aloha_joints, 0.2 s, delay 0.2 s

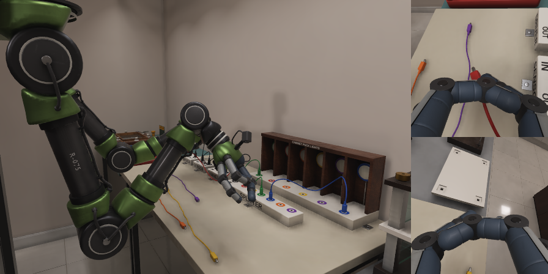R joints 0 6 135 148 102 -57, 445 -389 177, -9 -81 -57, -90 -17 39, 0, tips 0 -11 146, 12 -22 97, -12 24 147. L joints -9 29 90 138 93 -17, 617 302 112, -26 68 -68, 96 14 -24, 0, tips 0 9 144, 12 21 97, -12 -11 143. Torso joints 552. Base. Camera 83 -842 419, 48 86 -19, 87 -49 0
[-0.152, 0.502, 1.574, 2.412, 1.615, -0.302, 0.00, 0.000, 0.009, 0.144, 0.012, 0.021, 0.097, -0.012, -0.011, 0.143, -0.007, 0.098, 2.364, 2.582, 1.788, -0.996, 0.00, 0.000, -0.011, 0.146, 0.012, -0.022, 0.097, -0.012, 0.024, 0.147, 0.552, 0.000, 0.000, 0.000]

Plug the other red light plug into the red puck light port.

[-0.218, 0.660, 1.669, 2.473, 1.657, -0.093, 0.00, 0.000, -0.006, 0.137, 0.012, 0.022, 0.098, -0.012, 0.012, 0.130, -0.007, 0.098, 2.365, 2.583, 1.789, -0.996, 0.00, 0.000, -0.012, 0.146, 0.012, -0.022, 0.097, -0.012, 0.025, 0.146, 0.552, 0.000, 0.000, 0.000]
